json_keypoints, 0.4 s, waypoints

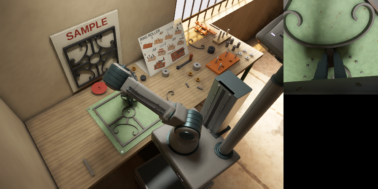R 126 -438 31, 5 7 -100, -79 62 0, 11. Base. Camera 481 274 1134, -33 -52 -79, -85 52 0
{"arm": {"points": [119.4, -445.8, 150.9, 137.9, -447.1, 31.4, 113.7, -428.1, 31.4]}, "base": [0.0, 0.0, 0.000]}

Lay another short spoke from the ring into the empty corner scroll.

{"arm": {"points": [127.3, -436.7, 145.3, 134.5, -443.1, 25.3, 118.7, -430.8, 25.4]}}
